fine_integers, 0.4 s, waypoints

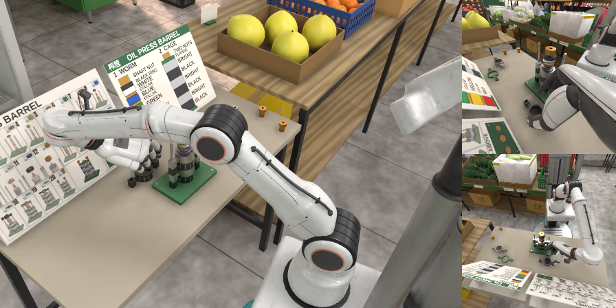R 661 -122 100, 16 -49 -86, -94 -34 1, 46, tips 21 20 177, 21 113 178, 8 62 106, -14 57 93, -30 55 84. Base. Camera 73 635 959, 27 -69 -67, -91 -41 6
66089,-12208,9967,22566,-15797,6139,4618,2100,1976,17669,2107,11255,17832,836,6193,10556,-1372,5686,9342,-3026,5527,8420,0,0,0

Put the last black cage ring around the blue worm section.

65909,-12255,2296,23050,-15677,6120,4610,2107,1975,17669,2104,11255,17833,832,6206,10492,-1373,5755,9336,-3005,5548,8399,3,9,-1
